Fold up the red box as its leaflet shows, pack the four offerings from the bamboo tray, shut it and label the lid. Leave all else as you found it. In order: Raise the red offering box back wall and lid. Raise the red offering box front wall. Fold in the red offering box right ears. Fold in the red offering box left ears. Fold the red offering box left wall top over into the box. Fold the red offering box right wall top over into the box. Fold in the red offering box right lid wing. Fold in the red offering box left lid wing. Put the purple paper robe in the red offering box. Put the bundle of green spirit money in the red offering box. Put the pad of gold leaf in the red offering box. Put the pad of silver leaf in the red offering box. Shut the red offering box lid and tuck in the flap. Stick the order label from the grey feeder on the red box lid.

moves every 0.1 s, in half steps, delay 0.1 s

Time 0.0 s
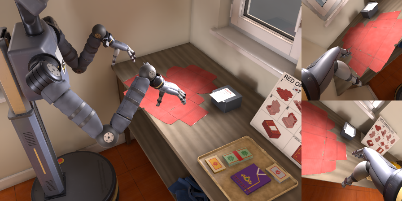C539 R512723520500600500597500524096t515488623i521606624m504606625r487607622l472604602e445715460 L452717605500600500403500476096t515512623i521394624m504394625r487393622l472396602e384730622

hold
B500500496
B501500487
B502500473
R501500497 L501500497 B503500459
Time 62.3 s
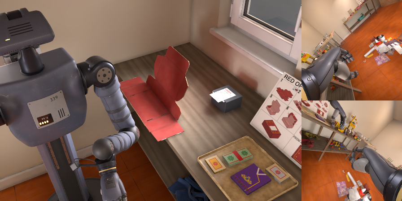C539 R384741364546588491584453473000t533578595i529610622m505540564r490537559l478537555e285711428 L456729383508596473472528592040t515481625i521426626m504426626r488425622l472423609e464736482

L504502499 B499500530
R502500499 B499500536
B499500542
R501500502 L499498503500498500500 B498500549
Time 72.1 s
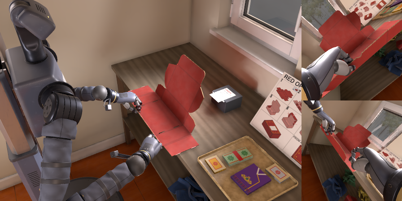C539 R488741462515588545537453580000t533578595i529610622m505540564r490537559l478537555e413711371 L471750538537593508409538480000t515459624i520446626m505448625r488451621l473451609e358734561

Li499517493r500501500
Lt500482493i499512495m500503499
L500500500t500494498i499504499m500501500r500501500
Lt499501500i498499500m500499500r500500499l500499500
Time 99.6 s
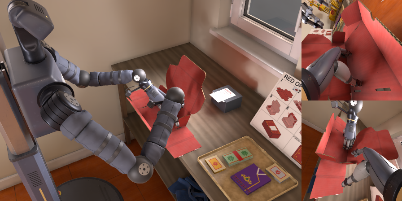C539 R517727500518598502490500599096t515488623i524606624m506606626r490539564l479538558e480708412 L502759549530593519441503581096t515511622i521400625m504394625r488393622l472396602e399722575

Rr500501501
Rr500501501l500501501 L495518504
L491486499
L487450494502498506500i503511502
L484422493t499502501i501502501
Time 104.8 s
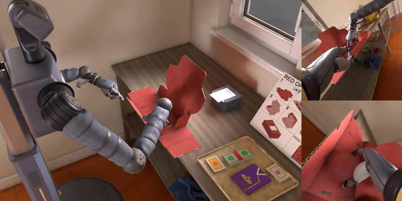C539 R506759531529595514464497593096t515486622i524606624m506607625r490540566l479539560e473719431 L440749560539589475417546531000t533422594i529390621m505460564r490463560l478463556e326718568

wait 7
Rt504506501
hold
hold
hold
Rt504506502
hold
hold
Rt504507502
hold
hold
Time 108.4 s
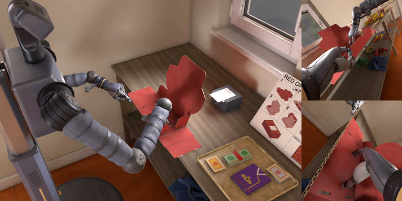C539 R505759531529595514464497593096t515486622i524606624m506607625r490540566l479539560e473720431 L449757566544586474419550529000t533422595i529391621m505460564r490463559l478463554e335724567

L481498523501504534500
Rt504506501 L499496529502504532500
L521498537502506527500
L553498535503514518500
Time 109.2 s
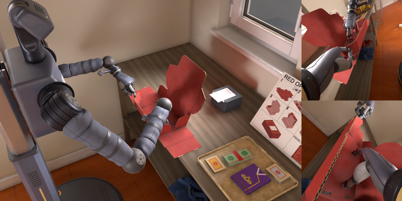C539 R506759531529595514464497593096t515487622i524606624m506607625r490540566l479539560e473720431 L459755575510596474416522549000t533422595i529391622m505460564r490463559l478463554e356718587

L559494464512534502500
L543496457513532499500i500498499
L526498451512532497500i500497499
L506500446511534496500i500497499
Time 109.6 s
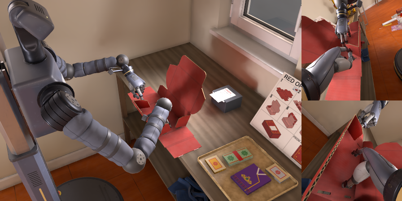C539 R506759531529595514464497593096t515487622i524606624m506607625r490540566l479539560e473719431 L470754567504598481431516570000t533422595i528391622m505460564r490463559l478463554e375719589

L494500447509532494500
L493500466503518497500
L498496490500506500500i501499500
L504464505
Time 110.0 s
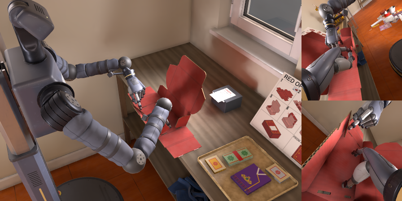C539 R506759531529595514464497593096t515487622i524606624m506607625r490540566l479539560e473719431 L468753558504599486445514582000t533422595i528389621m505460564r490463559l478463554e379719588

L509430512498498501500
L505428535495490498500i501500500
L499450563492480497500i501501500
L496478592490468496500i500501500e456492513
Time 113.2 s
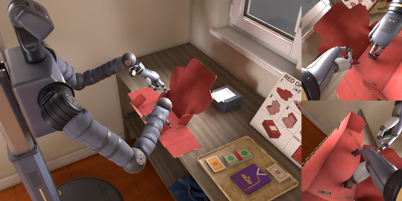C539 R506759531529595514464497593096t515487622i524606624m506607625r490540566l479539560e473719431 L492739566509599492400509500000t533422595i530389621m505460564r490463559l478463554e392725574

L400506557503506475500
L389526557503502475500
L388534549504498477500
L386542539504496479500e334478474
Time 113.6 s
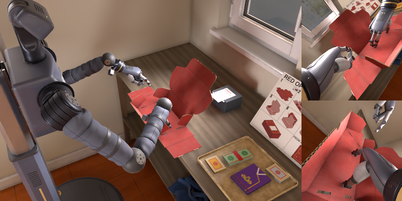C539 R506759531529595514464497593096t515487622i524606624m506607625r490540566l479539560e473719431 L470740577527596494404527502000t533422595i529390621m505460564r490463559l478463554e364726578

L387548535505494481500
L388550532506492483500
L398546530504492483500
L437532521503494490500
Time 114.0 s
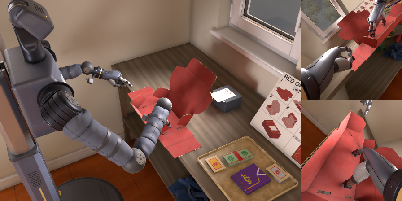C539 R506759531529595514464497593096t515487622i524606624m506607625r490540566l479539560e473719431 L445748584542591500409542499000t533422595i529390621m505460564r490463559l478463554e330718572

L480514510
hold
hold
hold
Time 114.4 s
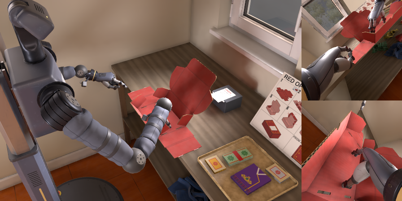C539 R506759531529595514464497593096t515487622i524606624m506607625r490540566l479539560e473719431 L440751586544590502410544497000t533422595i529390621m505460564r490463559l478463554e320712571

hold
L503504501
L503506501
hold
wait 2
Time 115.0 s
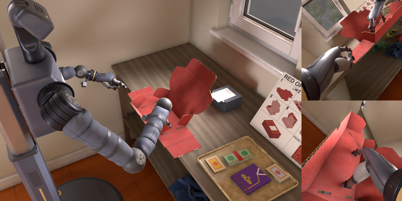C539 R506759531529595514464497593096t515487622i524606624m506607625r490540566l479539560e473719431 L439751586544590501410544497000t533422595i529390621m505460564r490463559l478463554e320712570

hold
hold
hold
hold
hold
hold
Ri503485504
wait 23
Le502506495
Le505520474
Le511536452
Le519544439
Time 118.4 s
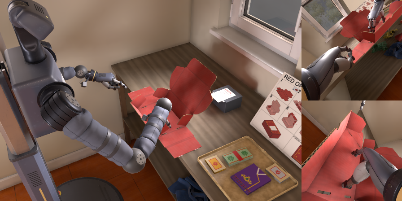C539 R506759531529595514464497593096t515487622i524606624m506607625r490540566l479539560e473719431 L439751586544590501410544497000t533422595i529390621m505460564r490463559l478463554e320714568

Le523546435
Le530546434
Le536544434
Le540540434
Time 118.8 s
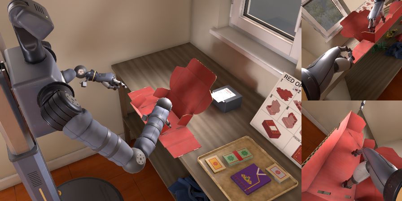C539 R506759531529595514464497593096t515487622i524606624m506607625r490540566l479539560e473719431 L439751586544590501410544497000t533422595i529390621m505460564r490463559l478463554e325723554

Le533528452
hold
Ri502485503
hold
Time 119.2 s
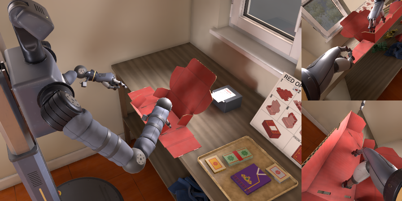C539 R506759531529595514464497593096t515487622i524606624m506607625r490540566l479539560e473719431 L439751585544590501410544497000t533422595i529390621m505460564r490463559l478463554e331729545

hold
hold
Ri502485504
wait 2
Lt499505506i499500501m500501503
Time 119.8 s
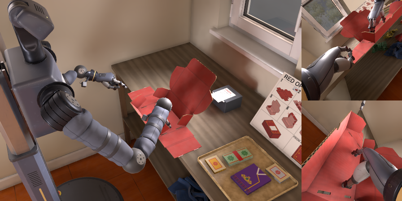C539 R506759531529595514464497593096t515487622i524606624m506607625r490540566l479539560e473719431 L439751586544590501410544497000t533422595i529390621m505460564r490463559l478463554e331729545

Lt497527523i496502502m500501520r500503512l500501502
Lt491556532i494504503m500478551r499493542l501503524
Lt485577523i494504502m499446556r495457561l498483549
Li496503501m499436539r498429548l493444548
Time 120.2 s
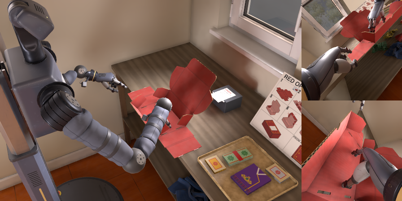C539 R506759531529595514464497593096t515487622i524606624m506607625r490540566l479539560e473719431 L439751586544590501410544497019t528458623i524392623m505454601r488465586l480467568e331729545

Lt490540497m499453513r499438522l491433525
Lt495518495m499478500r499467501l497452502
Lt497509497m500492499r500489498l500479494
Ll501492496
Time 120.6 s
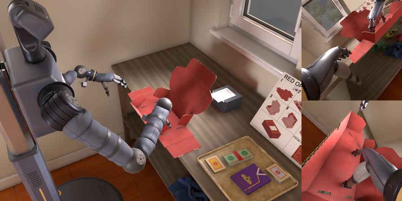C539 R506759531529595514464497593096t515487622i524606624m506607625r490540566l479539560e473719431 L439751586544590501410544497096t516510623i521394624m504396626r488396622l471402605e331729545

hold
hold
L503514492500500485500t500491501i500510501m500505500r500505500l500504502
L504526483500500468500t500483502i500517502m500512500r500512500l500511505e481494458
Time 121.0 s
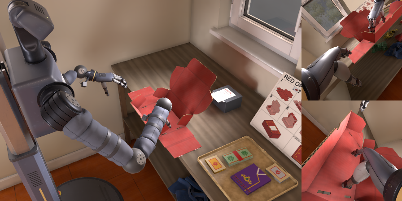C539 R506759531529595514464497593096t515487622i524606624m506607625r490540566l479539560e473719431 L440751585546589502411546498096t515512623i521395624m504394625r488394621l473399604e331729545

L503538481500500463500t500484501i500516501m500512500r500512500l500511505e491498445
L505548485501498465500t500487500i500513500m500512500r500512500l500512503e508506449
L510574494501494470500t500490500i500504500m500512500r500512500l500505501e522514459
L520592501502490478500t500494500i500505500m500512500r500511500l500504500e541520473
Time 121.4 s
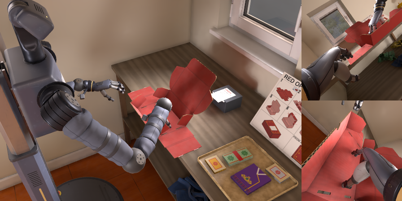C539 R506759531529595514464497593096t515487622i524606624m506607625r490540566l479539560e473719431 L441760581567574502426567497067t515493624i521414625m504408625r488408622l473414610e330729535

L534582510501490487500t500494500m500501500e549522498
L546556518501494491500t501484499i499510500m500500499l500502500e549522515
L548518522500502496500t500498500i500502500m500501500
L543482522500510500500t501489499i500507500m500508500r500501500
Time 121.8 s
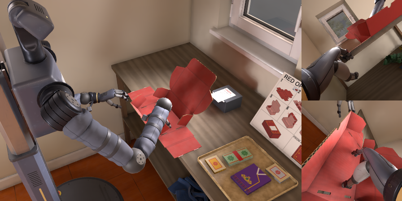C539 R506759531529595514464497593096t515487622i523606624m506607625r490540566l479539560e473719431 L448774584575566506434575493048t515481624i521421625m504415625r488417622l473416609e340733533

L530452516501518502500t500508500i500497500m500503501
L516438509501526502500m499501500
Ri504485503 L512440504499532503500m499498500
L513448501499536503500
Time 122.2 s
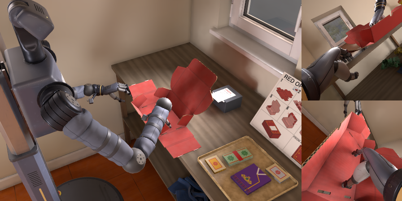C539 R506759531529595513465498593096t515487622i522606624m506607625r490540566l479539560e473719431 L452764586575566496434575504051t515486624i521419625m505421625r488418622l473416609e340733545

L514452499498538501500m499497500
Ri505485504 L516454498498538501500e515478580
L517458495501538502500m499497500
Ri505485504 L519462494501540502500
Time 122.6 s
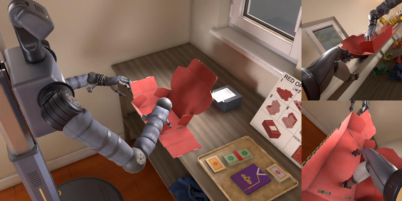C539 R506759531529595513465498594096t515487622i522606624m506607625r490540566l479539560e473719431 L455753584571566475437575522054t515488624i521419625m503419625r488418622l473416609e341729562

L525466492498540501500m500498500
Ri506485503 L529470491498538501500
L534474488501536502500
L540474488501536502500m501500500
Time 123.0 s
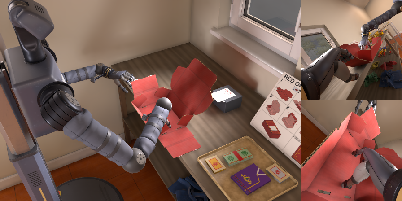C539 R506759531529595514465498594096t515487622i523606624m506607625r490540566l479539560e473719431 L459746581560566456446575539054t515488624i521420625m503418625r488418622l473416609e350725576

Ri506485504 L550476484500538500500m501501500
L559476481500538500500
L574480475500538500500
L577484471501534502500
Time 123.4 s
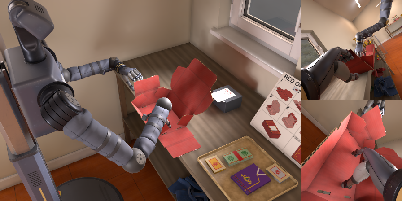C539 R506759531530595513465498594096t515487622i523606624m506607625r490540566l479539560e473719431 L469740577546566441460575553054t515488624i521419625m504419625r488418622l473416609e369722584

L553490481501520502500
L517498495
L477512512500486500500
L449520523500470500500i501498500
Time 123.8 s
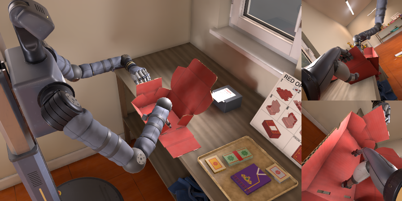C539 R506759531529595513465498594096t516487622i524606624m506607625r490540566l479539560e473719431 L477738573538567436466574557054t515488624i521420625m504419625r488418622l473416609e385719586

L437526525498464501500e383518487
L439526525498464501500
L449528523500464500500
L458530519500464500500i499500500
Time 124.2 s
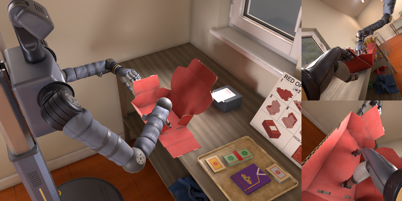C539 R506759531529595513465498594096t516487622i524605624m506607625r490540566l479539560e473719431 L463743579554567448452574546054t515488624i522418625m504419625r488418622l473416609e363723583

L470532516500464500500
L479534513500464500500i500501500
L485536510500464500500
L486536512500464500500
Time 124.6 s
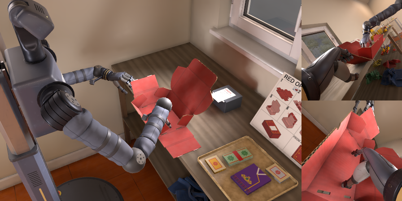C539 R506759531529595513465498594096t515487622i524606624m506607625r490540566l479539560e473719431 L457749583566567465441575531054t515488624i521418625m504419625r488418622l473416609e347726573

L486536512500464500500
L487534510498468501500
L493522505499480503500
Le491500495
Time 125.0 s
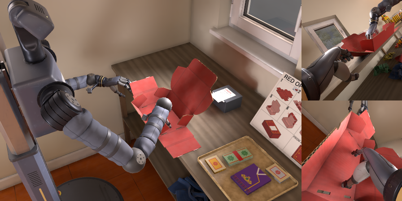C539 R506759531530595513465498594096t515487622i524606624m506607625r490540566l479539560e473719431 L453756585572566481435575516054t515488624i521419625m504419625r488418622l473416609e340729561

hold
L503502503500500500500
hold
hold
hold
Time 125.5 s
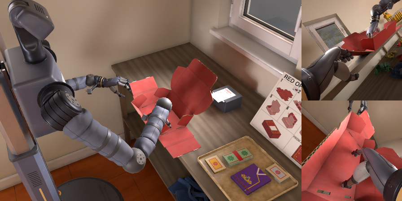C539 R506759531529595513465498594096t515487622i524606624m506607625r490540566l479539560e473719431 L453756586573567483435575515054t515488624i521419625m504419625r488418622l473416609e339729560

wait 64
L513490499500512500500
L519478499500526500500
L522474500500532500500
R498530490 L521474498500532500500
R498496490 L523474497501530502500
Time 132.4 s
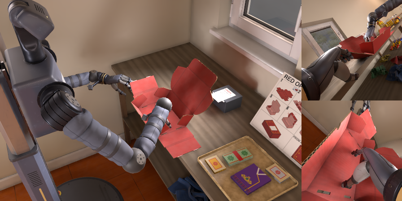C539 R506759531529595513465497594096t515487622i524605624m506607625r490540566l479539560e473719431 L456752585569566472439575525054t515488624i521419625m504419625r488418622l473416609e343728567

R498456490 L521474498501528502500
R501422493495502504500t500500501 L513482499500518500500
R503406497497508510500t498498501i497507498
R506424489497522525500t497497501i496513497
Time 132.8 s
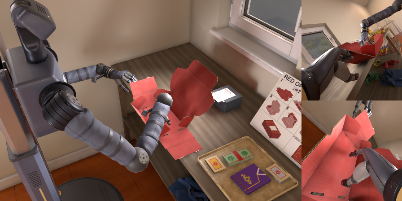C539 R506751530528596511465499594093t518492623i529591628m506607625r490540566l479539560e476717431 L460747584562567460444574536054t515488624i521419625m504419625r488418622l473416609e350725576

R515444483497534540500t498498500i496513497
R519460482498540548500
R519466482499542550500
R518468480496542549500i499501500
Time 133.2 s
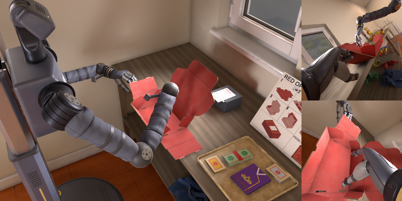C539 R508737527504600506488495599096t516488623i525605625m506607625r490540566l479539560e479713432 L459747584562567459444575536054t515488624i521419625m504419625r488418622l473416609e351725576

R517468478498542548500
R517474478502542549500
R517484478509540548500
R517494478516540545500
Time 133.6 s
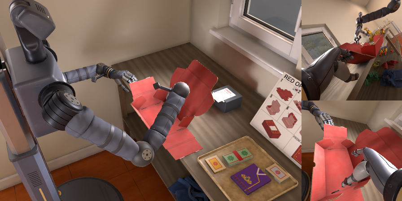C539 R510730522469595510521497598096t516488623i524606624m506607625r490540566l479539560e480712432 L459747584563567459444575536054t515488624i521419625m504419625r488418622l473416609e351725576

R514504481523540542500
R512510482531540539500
R512514482535540538500
R510518483536540535500
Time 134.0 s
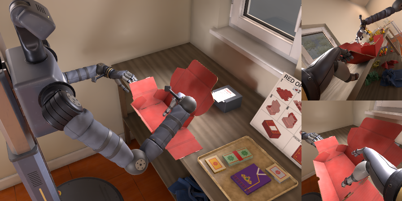C539 R512729519447576537551493586096t516488623i524606624m506607625r490540566l479539560e473719427 L459747584563567459444575536054t515488624i521419625m504419625r488418622l473416609e351725576

R511518485536540535500
R510518483536538535500
R510518483534538536500
R510518483535540538500
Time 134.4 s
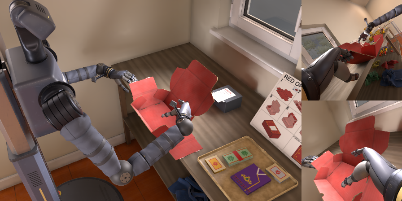C539 R515732517446547570576490565096t516488623i524606624m506607625r490540566l479539560e458729424 L459747584563567459444575536054t515488624i521419625m504419625r488418622l473416609e351725576

R509516486533538534500
R505510491521524520500
R501504497507508508500
Rr500500501
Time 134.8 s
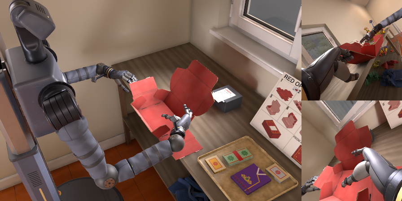C539 R517734514459518589591498542096t516488623i524606624m506607625r490540566l479539560e444735425 L459747584563567459444575536054t515488624i521419625m504419625r488418622l473416609e351725576

hold
hold
hold
L497500499
R496498500 L497498499
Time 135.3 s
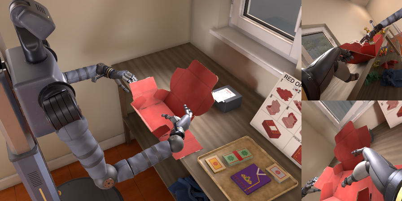C539 R517734514459517590591498542096t515488623i524606624m506607625r490540566l479539560e444735425 L459747584563567459444575536054t515488624i521419625m504419625r488418622l473416609e351725576

L497496499
hold
hold
hold
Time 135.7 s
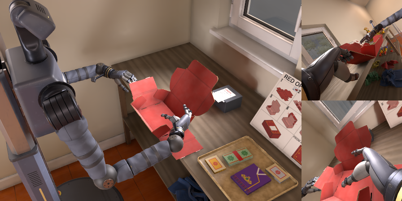C539 R517734514459517590591498542096t515488623i524606624m506607625r490540566l479539560e444735425 L459747584563567459444575536054t515488624i521419625m504419625r488418622l473416609e350725576

L494510500500488500500e480500488
L486520501500478500500
R497498499 L481524501500474500500
L486522501500474500500
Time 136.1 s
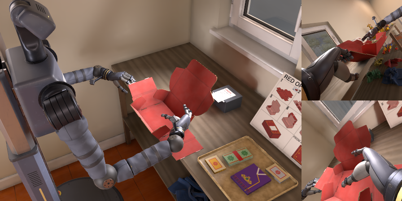C539 R517734514459517590591498542096t515488623i524606624m506607625r490540566l479539560e444735425 L457750584566567466441574530054t515488624i521419625m504419625r488418622l473416609e346725573

L492514501500484500500
hold
hold
hold
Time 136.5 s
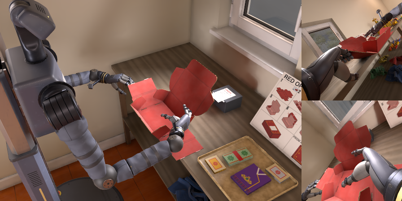C539 R517733514459517590591498542096t515488623i524606624m506607625r490540566l479539560e444735425 L456752585569567473438574524054t515488624i521419625m504419625r488418622l473416609e342727567

R508518488501498502500 L496498491500498500500
R517534478500498506500 L494496479
R507530480497500514500 L494496474500498500500
R488518487494500517500 L493498477500498500500
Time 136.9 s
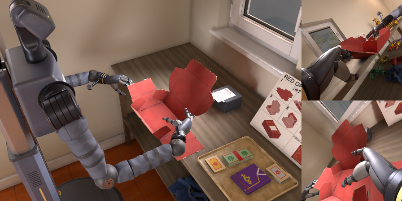C539 R519738511458516589591502542096t515488623i524606624m506607625r490540566l479539560e445735425 L455751582570567473438574524054t515488624i521419625m504419625r488418622l473416609e340727566

R471510488493500514500 L494500485
R461510483494498511500m497499501
R458514482494498513500
R461518483493498514500
